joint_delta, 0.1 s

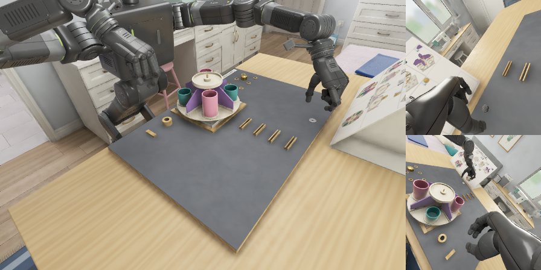R joints 136 75 -100 133 -83 73 -143, 366 -202 1075, 0 0 -100, 91 41 0, 15, tips 15 32 124, 24 62 125, 7 62 126, -10 41 66, -21 39 59. L joints 104 12 -106 36 112 -52 -11, 731 143 955, 0 0 -100, -86 51 0, 42, tips 15 -4 125, 16 -78 109, 6 -43 74, -10 -41 66, -21 -39 59. Torso joints 235. Base. Camera 839 -500 1341, -51 55 -66, 76 65 -5

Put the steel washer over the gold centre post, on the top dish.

R500500500500500500499501t500500500i500500500m500500500r500500500l500500499 L485502501503493514500491t501491487i501503498m500500501r500500499l500500500 B500500500
